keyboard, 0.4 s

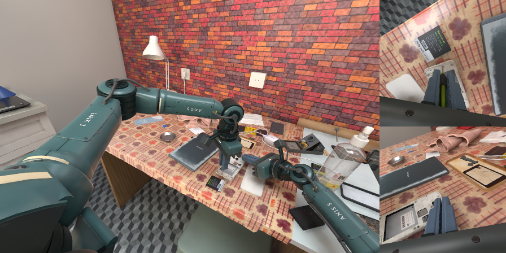R 226 427 481, -49 34 80, 85 0 53, 1. L 120 399 414, 1 100 1, -29 0 96, 11. Base. Head 35 30. Camera 457, 0 51 86, 100 0 0

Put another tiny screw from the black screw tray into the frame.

R> f2 x1 L> x11
